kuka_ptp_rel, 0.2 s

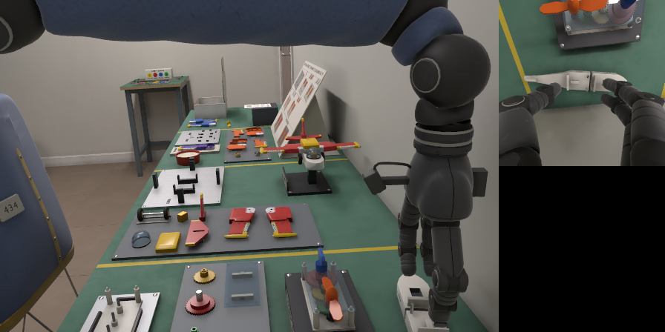R joints 131 27 -140 69 -77 44 36, 917 -392 77, 0 1 -100, 10 99 1, 73, tips 0 -49 177, 15 47 178, -15 47 178. Torso joints 339. Base. Camera 728 -858 398, -6 95 -32, 100 4 -6

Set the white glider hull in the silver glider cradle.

PTP_REL {A1 -0.85, A2 0.69, A3 0.70, A4 0.95, A5 0.82, A6 -1.28, A7 1.09}
GRIP(73.0)
